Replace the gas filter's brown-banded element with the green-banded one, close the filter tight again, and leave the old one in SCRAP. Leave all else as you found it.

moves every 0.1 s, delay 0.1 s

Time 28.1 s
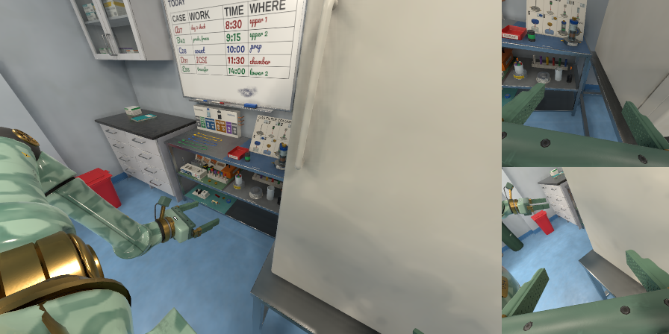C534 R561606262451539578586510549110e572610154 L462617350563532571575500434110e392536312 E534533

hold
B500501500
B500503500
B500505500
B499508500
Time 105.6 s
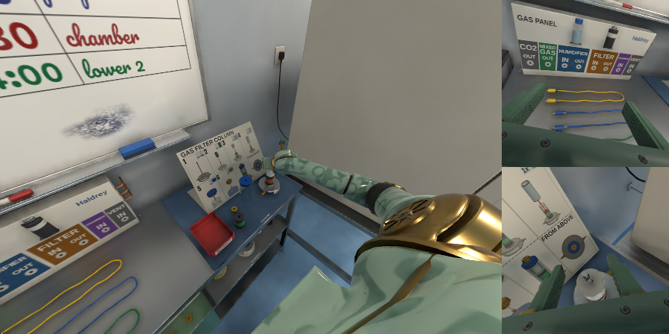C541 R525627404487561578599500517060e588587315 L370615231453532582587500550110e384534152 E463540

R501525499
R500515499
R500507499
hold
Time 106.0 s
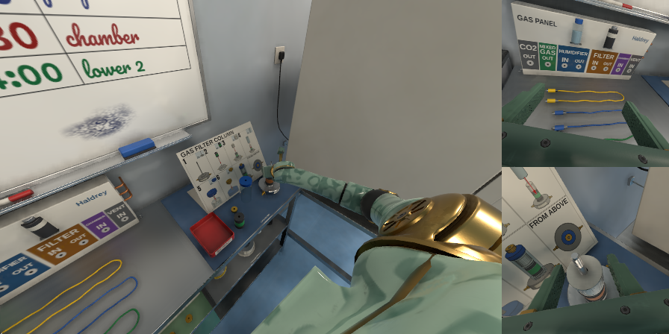C541 R525637404487560579599500517060e585591313 L370615231453532582587500550110e384534152 E463540

hold
R500499500500500499476
hold
R500499500500500500500
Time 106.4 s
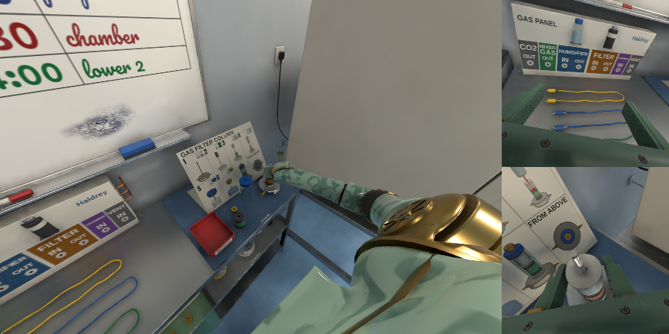C541 R525637404487561579599499517041e585591313 L370615231453532582587500550110e384534152 E463540

hold
hold
hold
R500494500
R500486500
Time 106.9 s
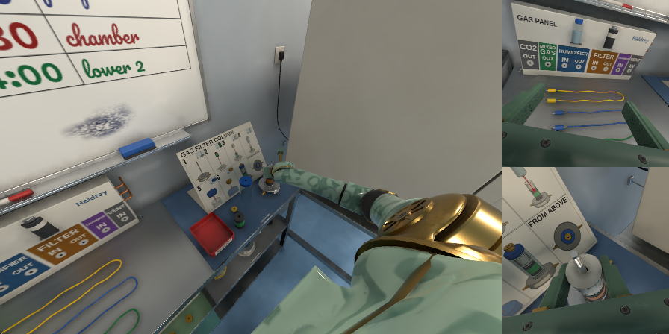C541 R525636404487561578599500517041e585591313 L370615231453532582587500550110e384534152 E463540

R500475499
R500465499
R500461500e506488505
R500463499
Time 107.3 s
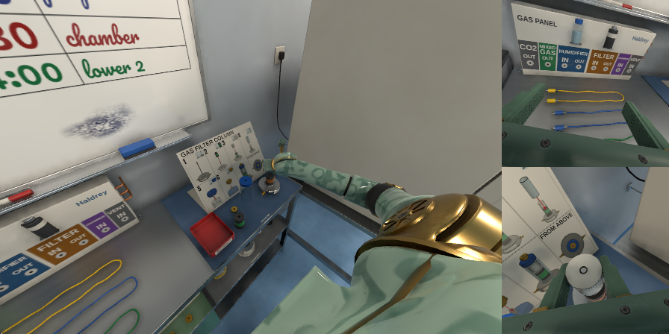C541 R525624404487560579599499517041e588587315 L370615231453532582587500550110e384534152 E463540

R498474493
R496486486500499500500
R493500474
R491512465500498500500
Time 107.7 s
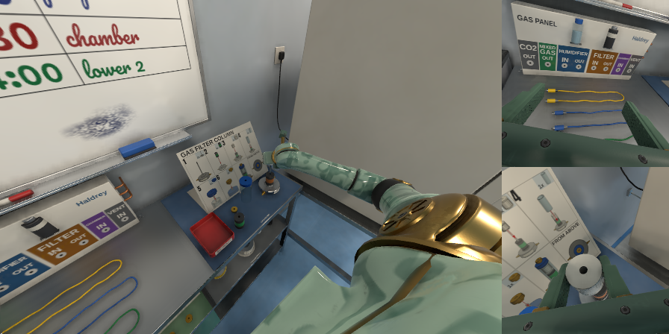C541 R523615399486560578598499518041e590584316 L370615231453532582587500550110e384534152 E463540

R489524462500497500500
R490533465500497500500
R491540470500497500500
R492544475500497500500
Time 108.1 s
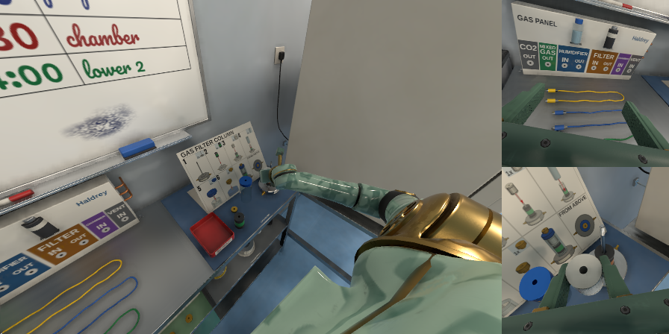C541 R519627384483561578598499522041e593588310 L370615231453532582587500550110e384534152 E463540

R494546480500497500500
R496547484500497500500
R497545490500497500500
R498541494
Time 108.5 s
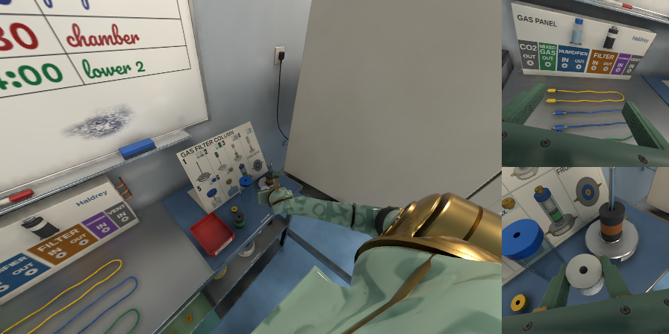C541 R516647376480561577597499526041e591596303 L370615231453532582587500550110e384534152 E463540

R499531497500498500500
R500521498
R500513499
R500509500
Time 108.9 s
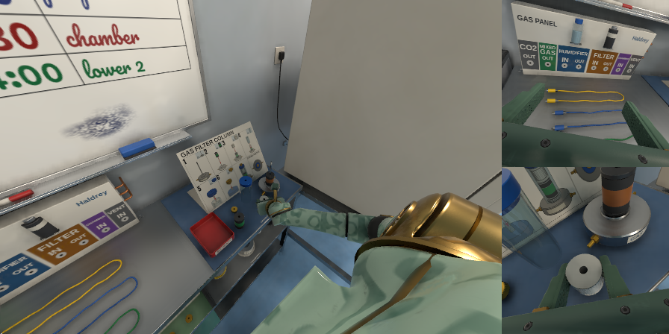C541 R516660375478560577596499528041e587600300 L370615231453532582587500550110e384534152 E463540

hold
hold
R501502499499500500519
hold
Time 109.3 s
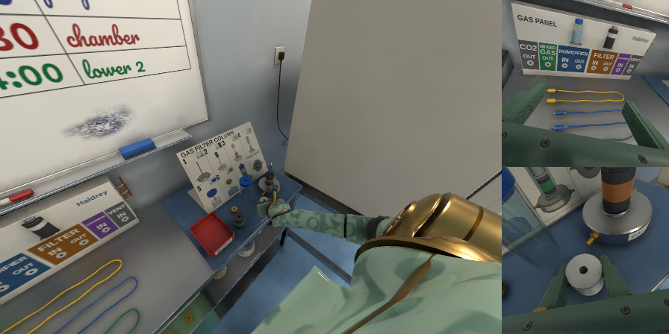C541 R516661375478560577596499528041e586601300 L370615231453532582587500550110e384534152 E463540

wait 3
R500499500
hold
hold
R501496495
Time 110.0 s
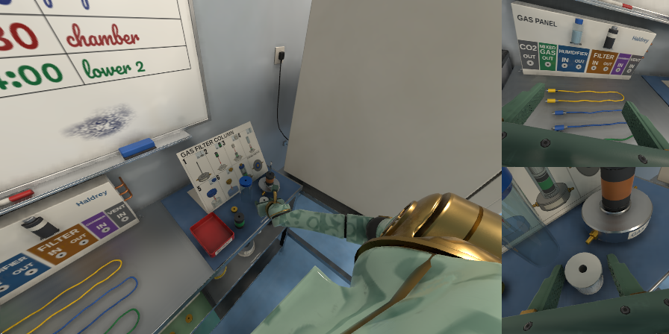C541 R516661375478561576596500528060e586601300 L370615231453532582587500550110e384534152 E463540

R503491489
R506486483e513497490
R507482482e516496490
R508481491500501500500e513492497
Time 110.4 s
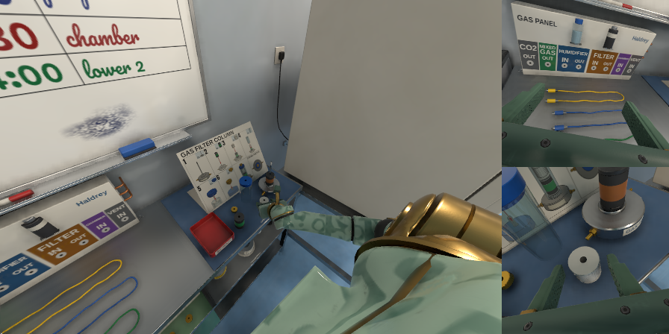C541 R517657369478561576596500528060e590600298 L370615231453532582587500550110e384534152 E463540

R509480505500503500500e509490505
R510477523500504500500
R511476536499504500500
R512476545499504500500
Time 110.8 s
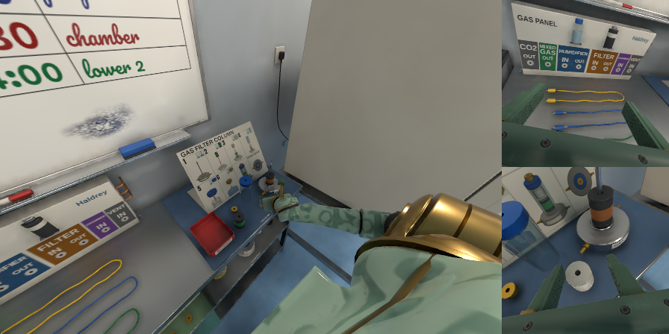C541 R521647374481561577597500524060e594596299 L370614231453532582587500550110e384534153 E463540

R511480546499505500500
R507487542499504500500
R504496536499503500500
R501507530
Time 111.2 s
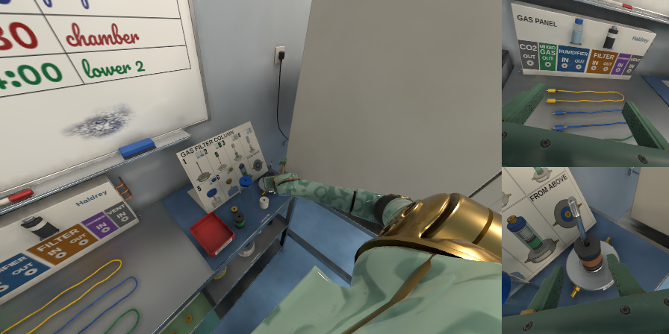C541 R526640393486562577598500518060e591591309 L370614231453532582587500550110e384534152 E463540

R497515524500501500500
R496515517
R497510511
R499505505
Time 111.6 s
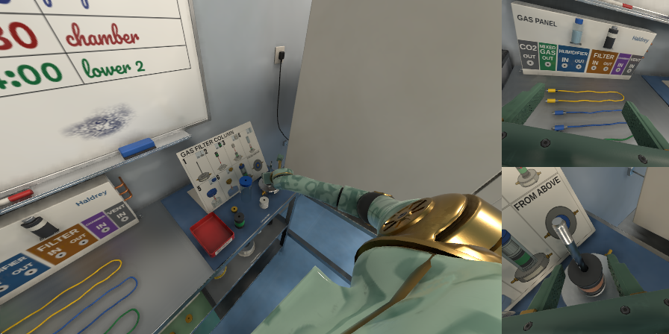C541 R525646403487563577599500516060e584593313 L370614231453532582587500550110e384534152 E463540

hold
hold
R500500499500500500476
hold
hold
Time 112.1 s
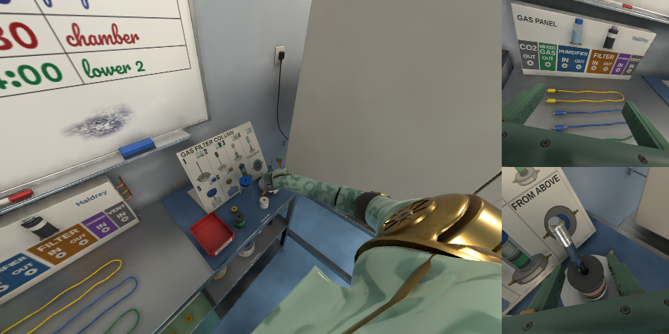C541 R525647404487562577599500516052e582593313 L370614231453532582587500550110e384534152 E463540

hold
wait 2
R501494500
R501485500
R500471500
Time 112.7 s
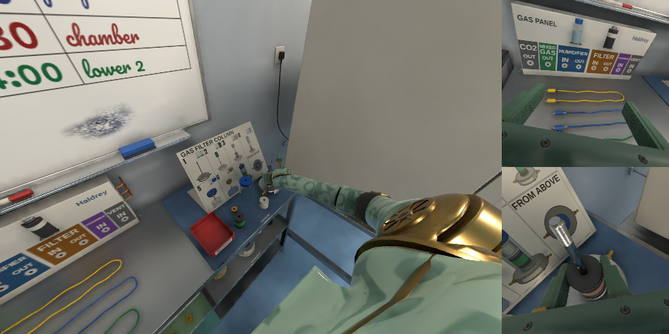C541 R525646404487563577599500516041e583593313 L370614231453532582587500550110e384534152 E463540

R500459500
R500450500
R499447500e510481507
R499450500e507483507
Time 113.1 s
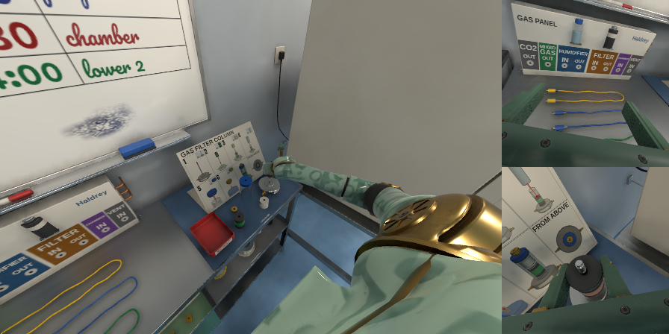C541 R525630404487563577599500516041e587586316 L370614231453532582587500550110e384534152 E463540

R500457500e506485507
R496470497500499500500
R491481491500498500500
R480492479500496501500
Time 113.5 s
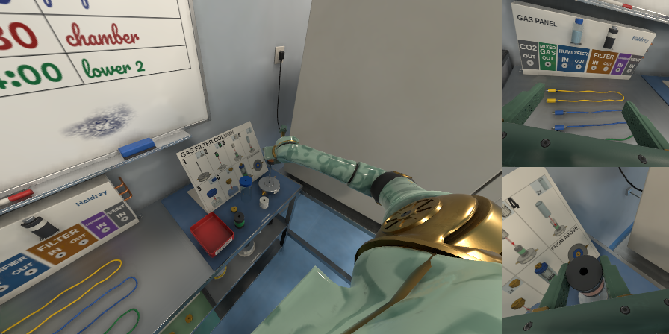C541 R524612403487562577599500517041e590580319 L370614231453532582587500550110e384534152 E463540

R471499470500494500500
R465504465500493500500
R462507462500492500500
R462509461500492500500
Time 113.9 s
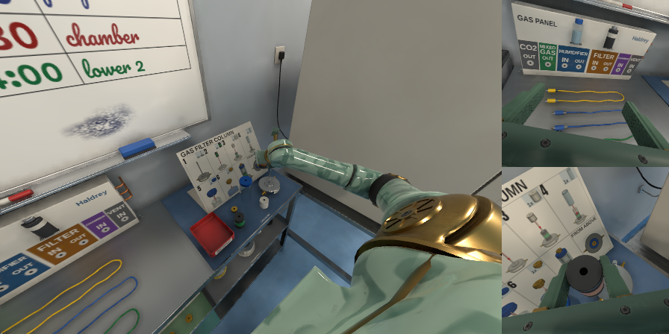C541 R513611392481563576597500525041e588583318 L370614231453532582587500550110e384533152 E463540

R462510460500492500500e483522493
R462511460500492500500e481523491
R462512461500492501500e480522491
R462514461500491501500e479521491
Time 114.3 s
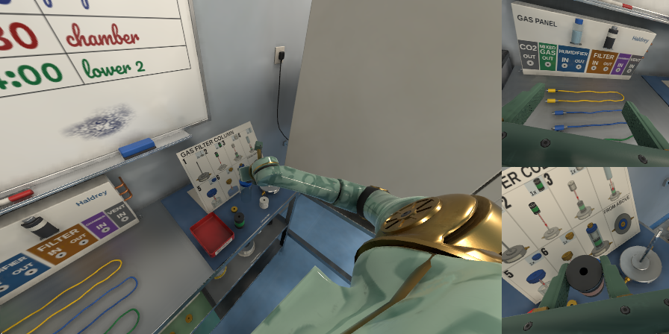C541 R496615375472562573593499536041e580592316 L370615231453532582587500550110e384534152 E463540

R463516460500491500500
R464516461499492500500
R464517461499492500500
R464520462500492500500
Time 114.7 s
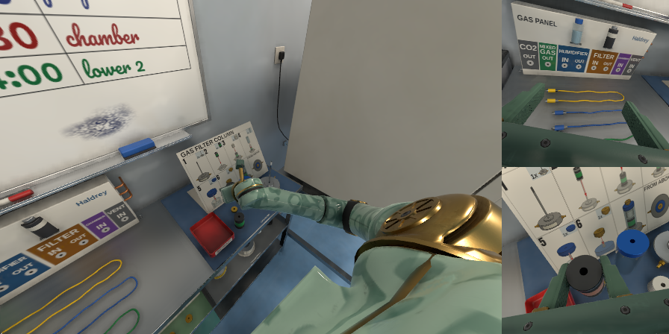C541 R479622358463563568588500548041e570601311 L370615231453532582587500550110e384534152 E463540

R465523464500492501500
R470526468500492501500
R476527473500492500500
R485523482500494500500
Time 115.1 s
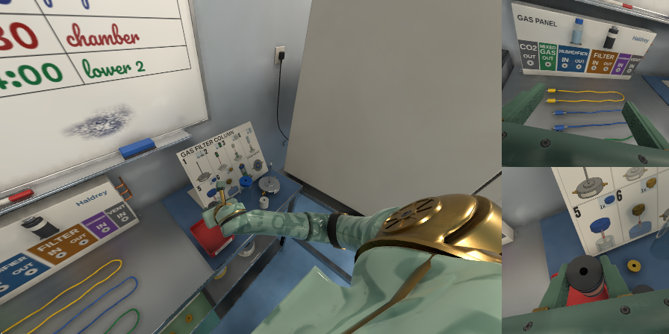C541 R464632342455562564582500558041e561607306 L370615231453532582587500550110e384534152 E463540

R493517492
R499509498
R500502499500499500500
hold
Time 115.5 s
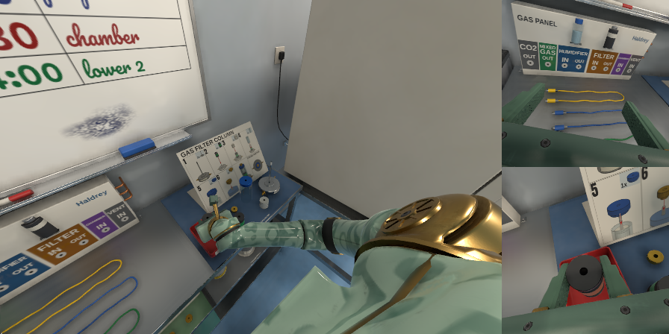C541 R460640338451562561579500562041e559609305 L370615231453532582587500550110e384534152 E463540

hold
R501505501
R501512500
R501521500
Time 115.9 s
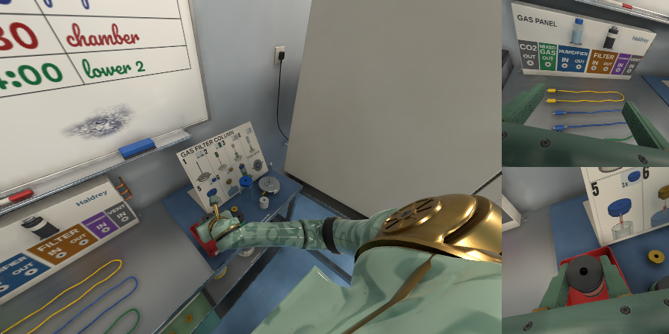C541 R460641338451562561578500562041e559609305 L370615231453532582587500550110e384534152 E463540

R500527499499500500500
R500524499
R500518499
R501512500
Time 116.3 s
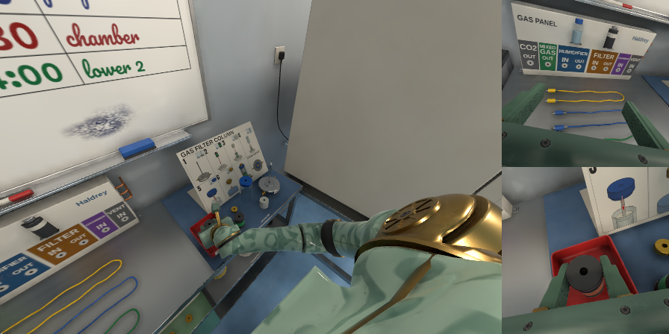C541 R460651337451563561578501562041e559610303 L370615231453532582587500550110e384534152 E463540

R501508500
hold
hold
hold
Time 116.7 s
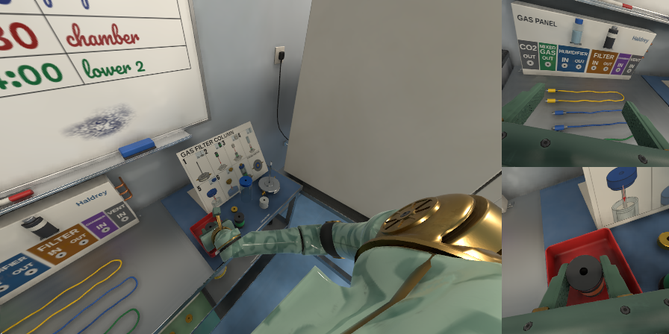C541 R460655337451563561578501562041e558610303 L370615231453532582587500550110e384534152 E463540

R500500500500501500519
hold
hold
hold
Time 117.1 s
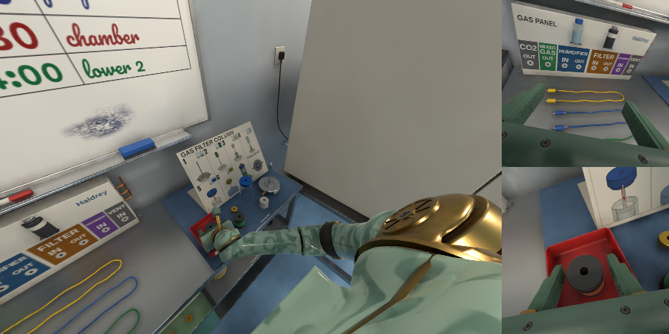C541 R460655337452563561579501562060e558610302 L370615231453532582587500550110e384534152 E463540

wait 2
R503495496
R507490491
R511486487
R514484485
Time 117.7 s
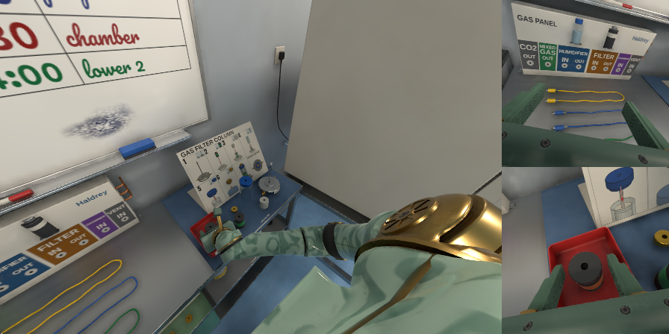C541 R462652335452563561579501562060e560611302 L370615231453532582587500550110e384534152 E463540

R515486488500505500500
R515490494500510500500
R518492498500515500500
R523493501500518499500
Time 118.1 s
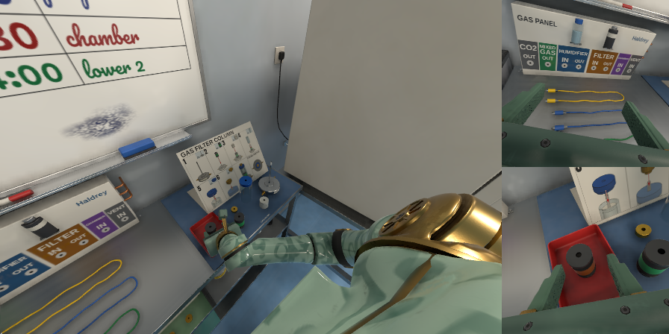C541 R469647331458563565584501554060e564612298 L370615231453532582587500550110e384534152 E463540

R525494504501519499500
R526496506501519500500
R527498509500519500500
R526500510500519499500
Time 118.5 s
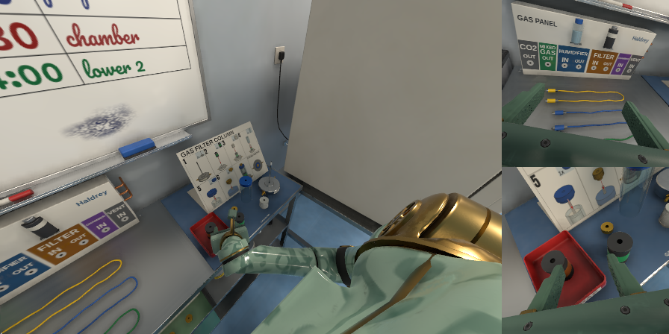C541 R479644333477563574596501529060e564616288 L370615231453532582587500550110e384534152 E463540

R522502511500518499500
R518504511500516500500
R511504509500512500500
R505504506500507499500
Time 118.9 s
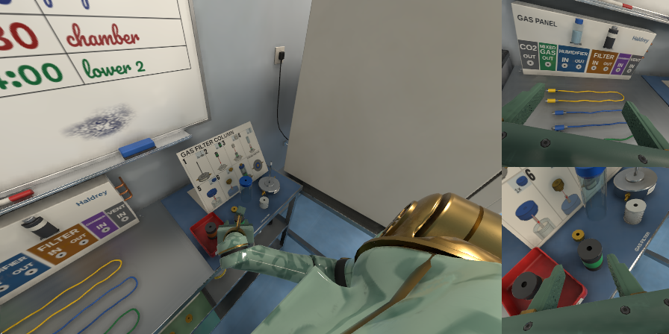C541 R488645337496563577600500504060e561619281 L370615231453532582587500550110e384534152 E463540

R502502503501504499500
hold
R500500500500500500500
hold
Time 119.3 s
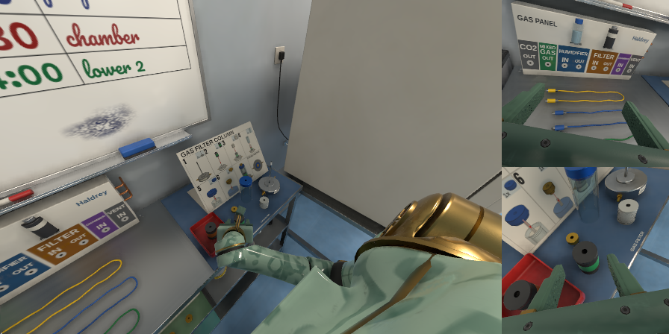C541 R489646338501563578600499499060e559619280 L370615231453532582587500550110e384534152 E463540

R500500501
R500502503
R501505507500500501500
R501510513
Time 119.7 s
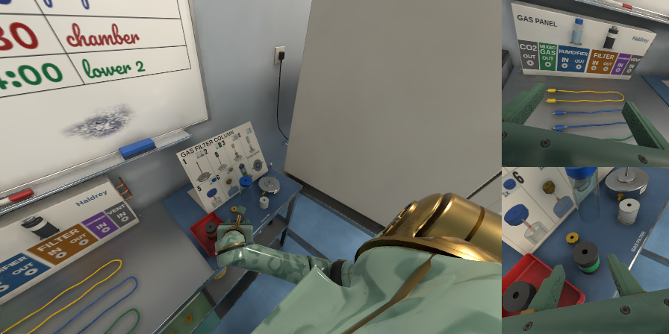C541 R489647339501563578600500500060e559619280 L370615231453532582587500550110e384534152 E463540

R500515518
R500516519
R500514518
R500510514
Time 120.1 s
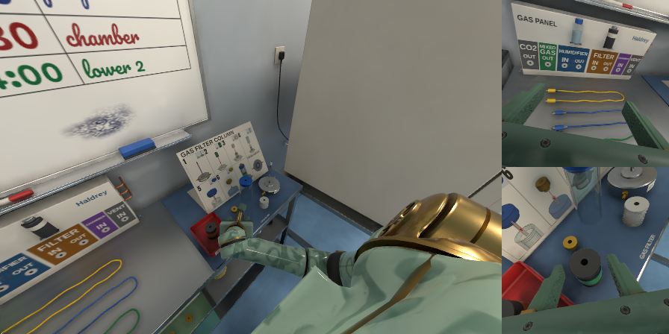C541 R489653347501563578600500499060e559618285 L370615231453532582587500550110e384534152 E463540

R500507509
hold
hold
hold
